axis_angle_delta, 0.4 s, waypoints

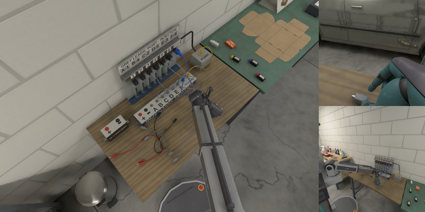R 549 -436 819, 8 -56 -82, -99 -14 0, 5, tips 15 31 121, 16 66 122, 6 36 87, -8 31 77, -18 32 70. Base. Camera 291 129 1949, 38 -20 -90, -50 -87 -2

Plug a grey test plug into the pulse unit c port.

position: 0.2 -1.3 -2.2; rotation: -0.96 -0.26 -0.14 0.5; gripper: 0.0; thumb: -0.1 -0.4 0.1; index: -0.1 0.5 0.1; middle: 0.0 0.0 0.0; ring: 0.0 0.0 0.0; little: 0.0 0.0 0.1
base: 0.0 0.0 0.0
